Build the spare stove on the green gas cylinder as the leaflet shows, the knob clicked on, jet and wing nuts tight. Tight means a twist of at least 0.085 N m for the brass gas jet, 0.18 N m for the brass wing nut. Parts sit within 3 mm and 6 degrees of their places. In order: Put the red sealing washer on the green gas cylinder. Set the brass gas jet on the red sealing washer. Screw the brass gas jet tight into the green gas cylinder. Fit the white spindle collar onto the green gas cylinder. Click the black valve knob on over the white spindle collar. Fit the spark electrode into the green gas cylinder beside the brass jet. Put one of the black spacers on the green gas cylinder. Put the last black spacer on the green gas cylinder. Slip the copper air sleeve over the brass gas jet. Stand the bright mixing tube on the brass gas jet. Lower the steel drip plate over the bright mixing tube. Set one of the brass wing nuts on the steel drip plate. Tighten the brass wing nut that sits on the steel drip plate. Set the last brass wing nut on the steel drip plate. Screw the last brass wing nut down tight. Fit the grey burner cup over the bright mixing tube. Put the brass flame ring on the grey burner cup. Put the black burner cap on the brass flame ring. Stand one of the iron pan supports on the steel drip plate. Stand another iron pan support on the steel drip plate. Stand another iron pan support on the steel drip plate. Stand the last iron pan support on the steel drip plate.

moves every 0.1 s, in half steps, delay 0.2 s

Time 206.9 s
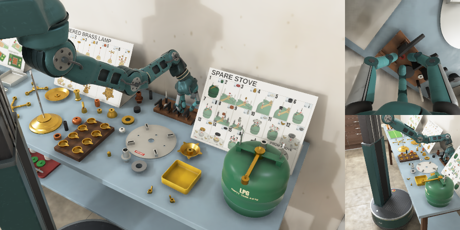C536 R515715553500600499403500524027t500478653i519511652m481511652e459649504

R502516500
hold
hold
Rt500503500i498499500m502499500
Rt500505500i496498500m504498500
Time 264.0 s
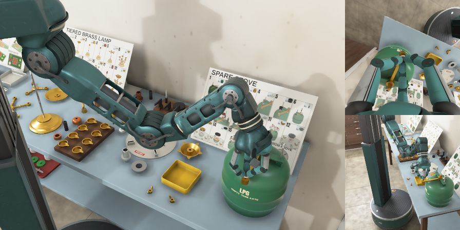C536 R551667414500600499422500563006t500491651i511506652m489506652e486649436

R504506503
R502506502
R499506504
R498500500
R498498498
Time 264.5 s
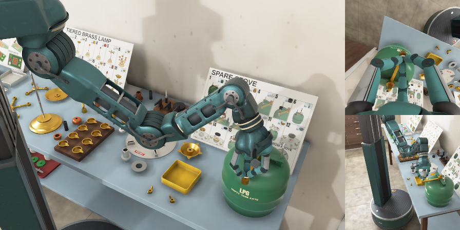C536 R551668414500600499422500563006t500491651i511506652m489506652e486649436

R499500496
hold
hold
R498510498
R498516498
R498516498
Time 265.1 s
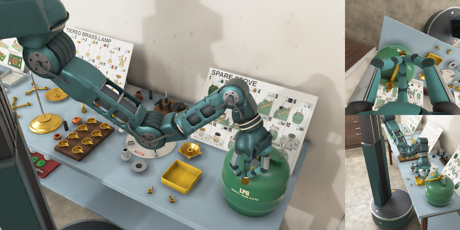C536 R551668414500600499422500563006t500491651i511506652m489506652e485649436

R498514498
R498510498
hold
hold
Rt500509495i485491490m515491490
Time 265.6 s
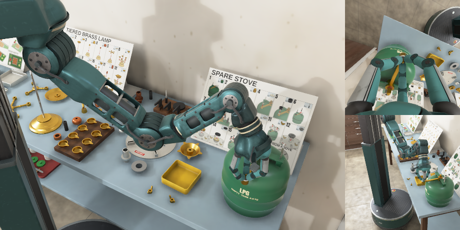C536 R551671414500600499422501563006t500491651i511506652m489506652e484651436

R498502498t500497499i496498496m503498496
Rt500483501i510506500m490506500
Rt500479502i515509501m485509501
Rt500482502i517510502m484509502
Rt500492501i509505501m491505501
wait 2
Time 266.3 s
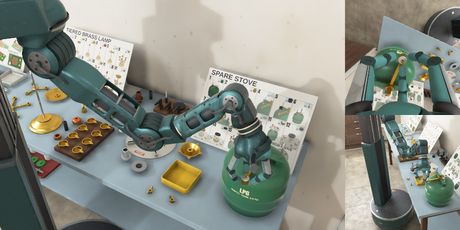C536 R551671413500600499422500563037t500472652i523513652m477513652e484651436

R500494500
R500482500
R497476508500498500500
R493478521500494500500
R484486540500492500500
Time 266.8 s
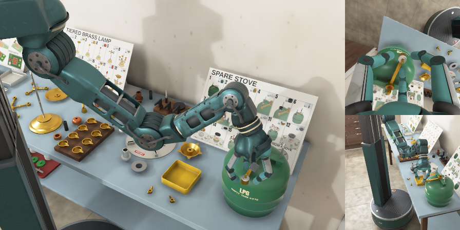C536 R551669413500600499422500563044t500470652i526515652m474515652e485650436

R475500559500490500500
R464512575500490502500
R456518590500488502500
R448524597502488500500
R442530600502490500500
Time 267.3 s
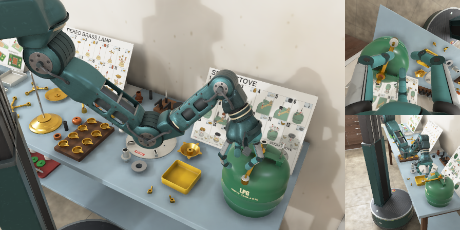C536 R545668426500600499418501557044t500470652i526515652m474515652e482654443

R438532600500490502500
R436532597500488502500
R434534597502488502500
R434536597502490502500
R433536595502490502500
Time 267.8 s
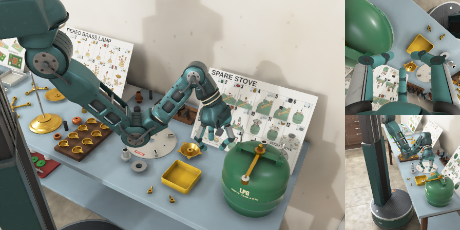C536 R530675453500600499412501547044t500470652i526515652m474515652e469666456

R431538592500490500500
R431538592500490500500
R429538592502488502500
R429536592502488502500
R431536592502490500500
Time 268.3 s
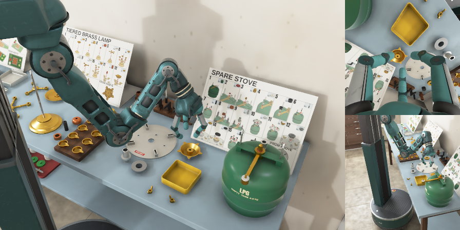C536 R511685479500600499408501538044t500470652i526515652m474515652e452674466

R431538592502490500500
R431536594500490502500
R433534595500490502500
R434534597502490500500
R436534597502488500500
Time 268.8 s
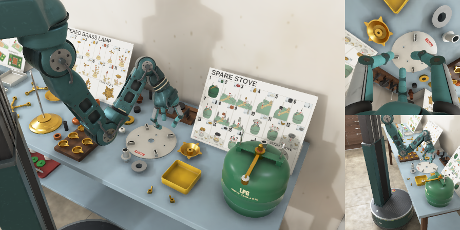C536 R491695505500600499404501529044t500470652i526515652m474515652e439677471

R438532600502488502500
R442530602502490502500
R445528605502490500500
R448526603502490500500
R452524598502490500500
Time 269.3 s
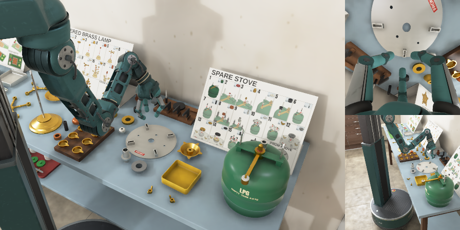C536 R474705532500600499402500519044t500470652i526515652m474515652e433675481

R460520587502492500500
R468518576502492502500
R476516561502492502500
R483514546502494500500
R487508528502496500500
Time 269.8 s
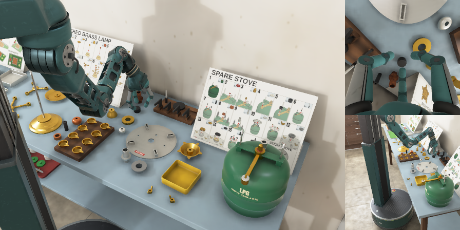C536 R462711557500600498401500510044t500470652i526515652m474515652e430667497

R494502513
hold
hold
hold
hold
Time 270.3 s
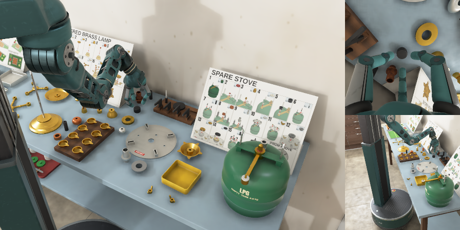C536 R459713564500600499400500507044t500470652i526515652m474515652e429664502

hold
hold
R500514498502500498500
R500526498
R500532498
R500534500
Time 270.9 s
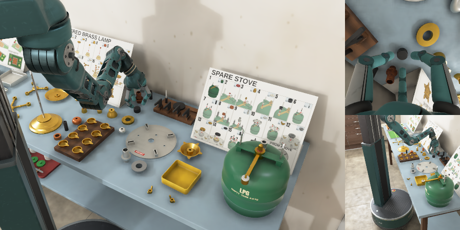C536 R459715564500600500400500507044t500470652i526515652m474515652e429664501

R500532498
R500524500
R500514500
hold
hold
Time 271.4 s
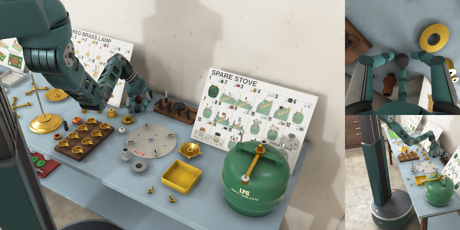C536 R459723564500600500400500507044t500470652i526515652m474515652e429665500

Rt500503500i498499500m502499500
Rt500505500i496498500m503498500
Rt500505500
Rt500505500i496498500m503498500
Rt500505500i496498500m503498500
Rt500505500m503498500
Rt500505500i496498500m503498500
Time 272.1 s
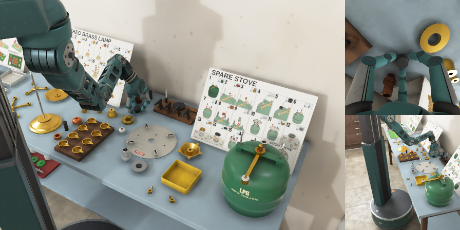C536 R459723564500600500400500507035t500475652i523513652m477513652e429665500

Rt500505500i496498500m504498500
Rt500500499m499500500
Rt500503498i497498498m503498498
Rt500506497i493496496m508495496
Ri495497497m507496497
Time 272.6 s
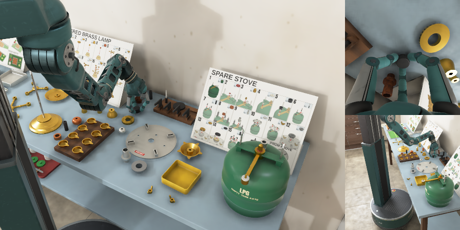C536 R459723564500600500400500507028t500479653i519511653m479512653e429665500

R500498500i495497498
R500492500
R500484498
R503478492502502500500
R505474481502504498500
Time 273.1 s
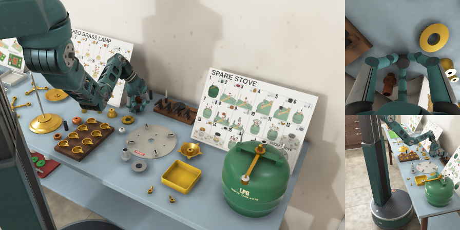C536 R459722564500600500400500507026t500481652i519511652m480512652e429665500

R510470461504508499500
R519466442504510499500
R528462421502510498500i493496497m507496497
R536460409500510498500t500506498i492496497m508495497
R544458402500510500500t500507497i491495496m509495496
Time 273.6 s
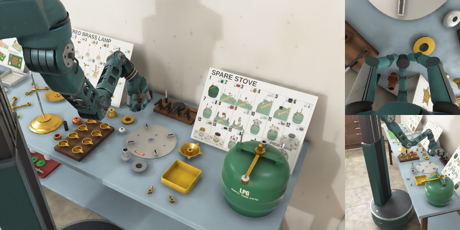C536 R462714554502600504401501513026t500481652i519511652m480512652e429669493

R551458397500510500500
R557460395498510500500
R559460396496510499500
R562460398496510499500
R566462401496508499500
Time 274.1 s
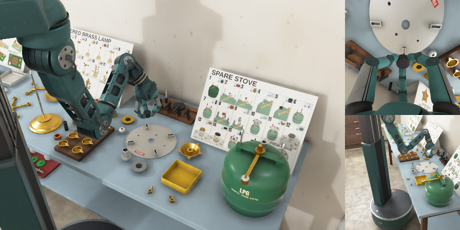C536 R476702526503600504403501523025t500481652i518511652m480511652e431676477

R570464402496508501500
R572464404496510501500
R574464404496510501500
R574464404496508501500
R574466404498508502500
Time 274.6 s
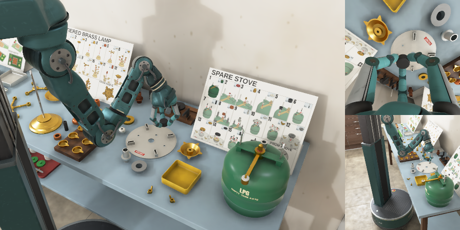C536 R494692499502600502405501531025t500481652i518511652m480511652e438677469

R574466404498508502500
R574464404498510500500
R573464406498510500500
R572464404498510500500
R572464404498510498500
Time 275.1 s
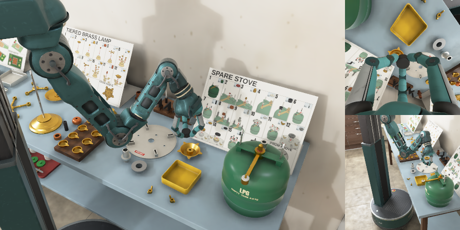C536 R514682473500600501408499539025t500481652i518511652m480511652e453673464

R570464404500510498500
R568464401500510498500
R566464401498512498500
R564466401498512500500
R557468404498512500500
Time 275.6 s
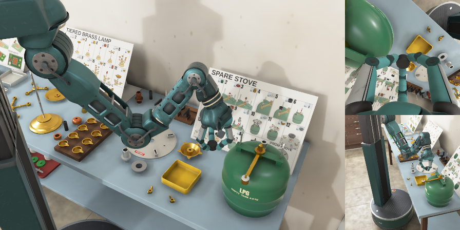C536 R533673446500600501412500548025t500481652i518511652m480511652e471664453

R551470407498514498500
R543476420500514498500
R535484433500512498500
R528492448498510498500
R520498461498510498500
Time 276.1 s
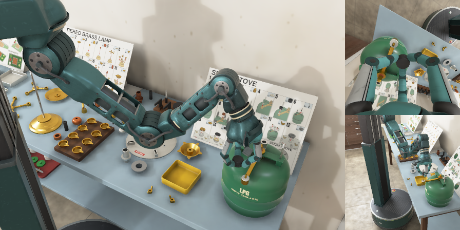C536 R547665421499600501419499558025t500481652i518511652m480511652e484652440

R511500479
hold
hold
hold
hold
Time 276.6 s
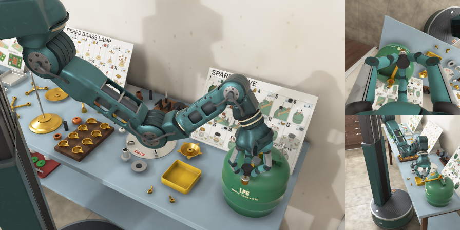C536 R551665414500600500422500562025t500481652i518511652m480511652e486648436

hold
R500506498501500504500
R501512496503500507500
R502516498503500505500
R502516500
R500510500
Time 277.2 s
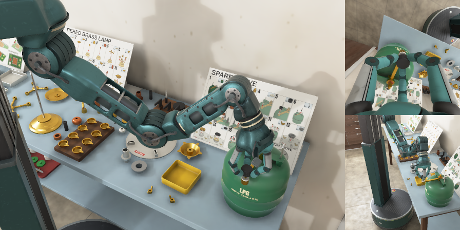C536 R551666413498600501422498562025t500481652i518511652m480511652e487647435

hold
Rm508494497
hold
hold
R500504500t500510496i488493494m512492495
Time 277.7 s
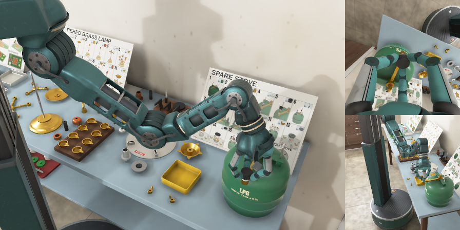C536 R551668413497600502422497562025t500481652i518511652m480511652e486648435

R500508500t500518491i477487486m522486487
R500512500t500528484i467481475m533480476
R500512500m533480475
R500514500t500525486i470483479m530481479
R500518500t500525485i469482477m531481478
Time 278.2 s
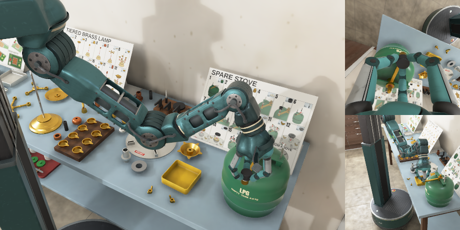C536 R551670413497600502422497562023t500482652i517510651m481511651e486648435

R500522500t500526484i467482476m532480477
R500526500m532480477
R500528500m532480476
R500530502
hold
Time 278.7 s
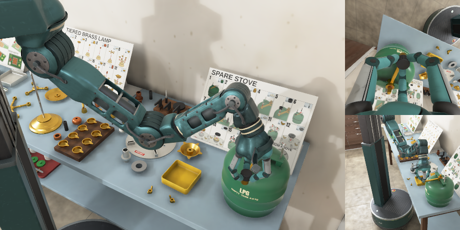C536 R551670413499600501422498562023t500482651i517510651m481511651e485649435

hold
R500518500
R500508500
R500502500
R500498500
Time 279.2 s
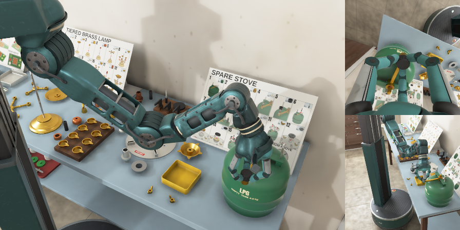C536 R551670413499600501422498562023t500482651i517510651m481511651e485649436

hold
R498498500
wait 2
Rt500522488i473485482m527484483
Rt500516493i480489489m520488489
R500496500t500512495i485491492m516491492
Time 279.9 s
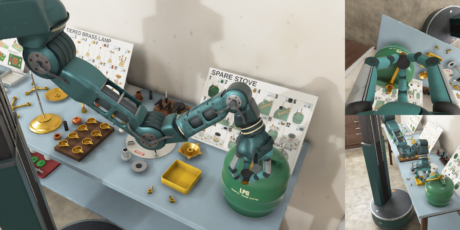C536 R551670413497600502422497562023t500482651i517510651m481511651e485649435

R500494500t500510496i488493494m513493494
R500492500t500508497i490494495m511494495
Rt500507497i491495496m509495496
R498492500t500506497i492496496m508496496
Rt500505498i493496497m507496497
Ri494496497
Rt500505498m506496497
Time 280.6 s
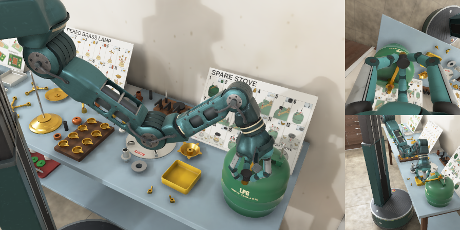C536 R551670413497600502422497562025t500481652i518511652m480512652e486648435

Ri494497497
Rt500504498
Rt500503499i496498498m504498498
Rt500501499i499499499m502499499
Rt500499500i501500500m499500500
Rt500499500
Rt500498500i501501500m499501500
Rt500498500i502501500m498501500
R500502500t500497500i503502500m497502500
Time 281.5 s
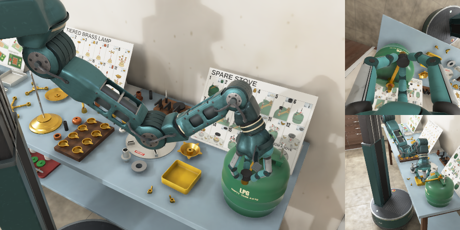C536 R551669413498600502422497562029t500479652i520512653m478513652e486648435

Rt500497500
Rt500497500m499500500
Rt500497500m501499500
R500498502
R500486502
R500472500
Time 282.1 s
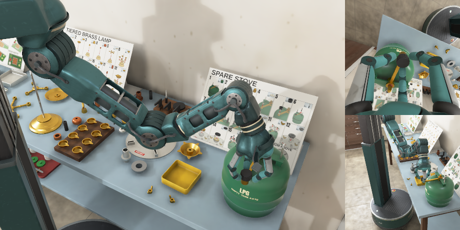C536 R551669413497600502422497562037t500474652i523513653m476514653e486648435

R500478500
hold
hold
hold
R489492517500494500500t500505500i495497500m504497500
R476484537500486500500
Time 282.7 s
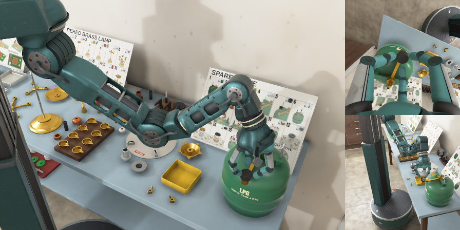C536 R551665414497600502422497562037t500473652i523513653m477513652e487646435

R465490555500482500500t500505500m504497500
R457500570500482500500t500503499i496498498m504498498
R450510585500480500500t500509497i489493495m512493495
R446518597500478500500t500502499i497498499m503499499
R445524607502478500500t500505498i493496497m506496497
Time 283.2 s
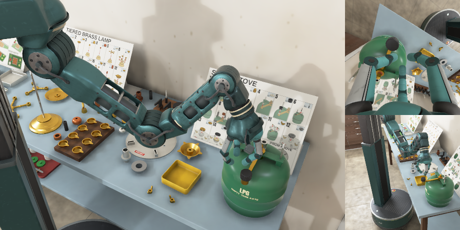C536 R544663425498600501415497553026t500479652i518510652m481511652e484651440

R444528611502478500500t500496502i506503503m495503503
R446530611500478502500
R448532611500478502500
R452534612502478500500
R454534612502478500500
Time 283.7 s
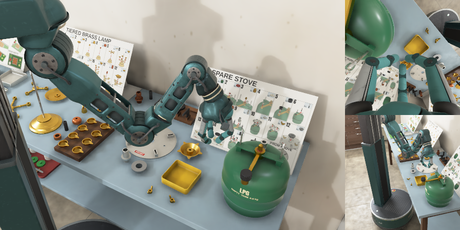C536 R529670453498600500406498534019t500481652i515509651m485509651e473663455

R456534613502478500500
R458534615502478500500
R460536615500476500500
R460536615500476500500
R464534616502476500500
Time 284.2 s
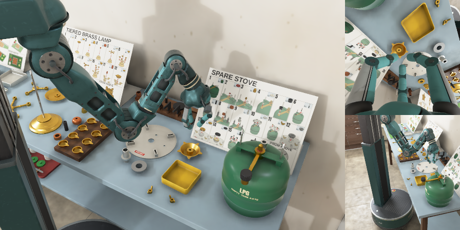C536 R517679485499600501401498513024t500480652i518510653m483510652e460669468

R466532616502476500500
R466532616502476498500
R468532616502474498500
R469530619502472500500
R471528619502472500500
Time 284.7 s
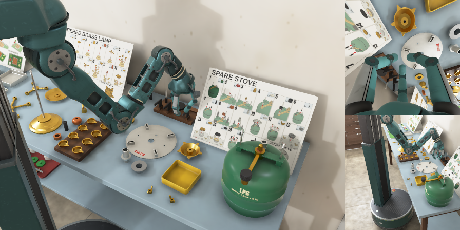C536 R507688516499600500401499490024t500480652i518510653m483510652e451670479

R473526619502472498500
R475526620502470498500
R476522616502470498500
R479520608502470500500
R483516595502470500500
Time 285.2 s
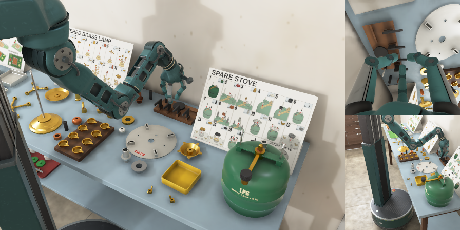C536 R498696549499600499407499464024t500480652i518510653m483510652e448664493

R486512579502472498500
R490510561502474498500
R493508543504476499500
R498502524504486499500
R501500506502494500500
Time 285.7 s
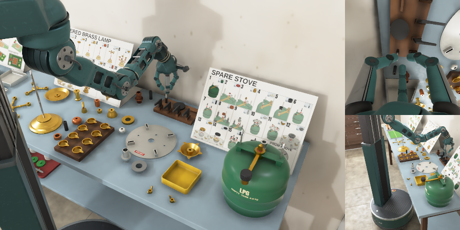C536 R493701573500600498420499440024t500480652i518510653m483510652e449654506

R502498500
hold
hold
hold
hold
R502500500
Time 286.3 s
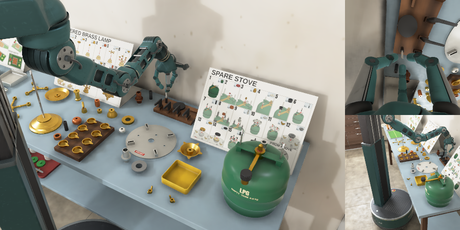C536 R493702576500600500425500434024t500480652i518510653m483510652e449653507

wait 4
R500502500
R500516500
R500534500
R500550500
R500558500
R500552498
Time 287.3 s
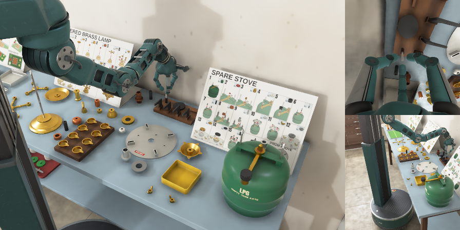C536 R493705576500600500425500434024t500480652i518510653m483510652e449653507

R500540498
R500522500
hold
hold
hold
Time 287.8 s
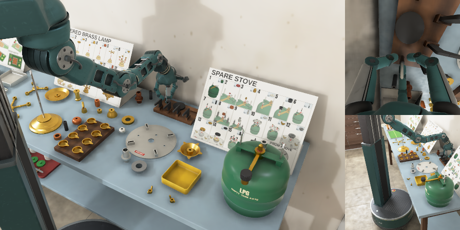C536 R493717576500600500425500434024t500480652i518510653m483510652e449653507

Rt500503500i497499500m502499500
Rt500505500i496497500m504498500
Rt500505500m504497500
Rt500505500i495497500m505497500
Rt500505500i495497500m505497500
Rt500505500i495497500m505497500
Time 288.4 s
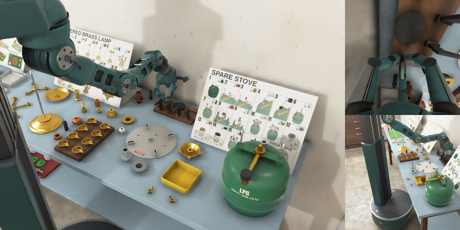C536 R493717576500600500425500434015t500484652i514508653m486508653e449653507

Rt500505500i495497500m505497500
Rt500503498i496497497m504497497
Rt500506496i492495494m509495494
Rt500507495i490494493m511494493
R500498500m510494494
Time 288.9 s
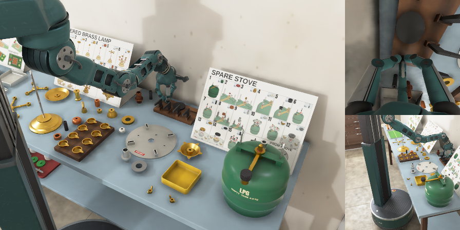C536 R493717576500600500425500434008t500488653i511506653m489506653e449653507

R500492500
R500486500
R502482500
R500482498
R500476498500504500500
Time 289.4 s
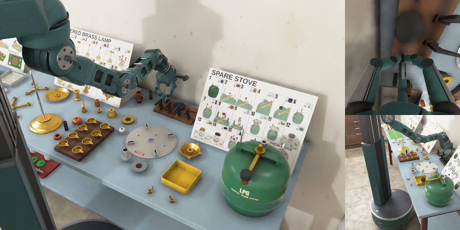C536 R493715576500600500425500434007t500488652i510506652m490506652e449653506

R501468494498510500500
R507456481498516500500
R512446463500520500500
R519438444500524500500
R525432431500528500500
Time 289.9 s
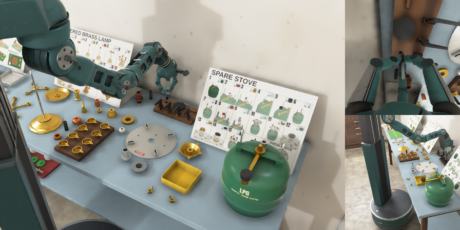C536 R494706573500600500419500441007t500488652i510506652m490506652e449654506

R533430418498530500500
R540432413498530502500
R546436410498528502500
R551442407498528502500
R557448406498528502500
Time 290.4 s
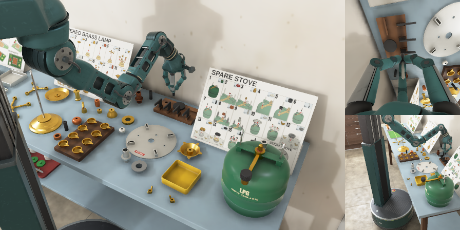C536 R502688553500600501406500465007t500488652i510506652m490506652e451659498

R561452404498526500500
R563456405498524500500
R565462405498524500500
R567466405498524500500
R567470405498522500500
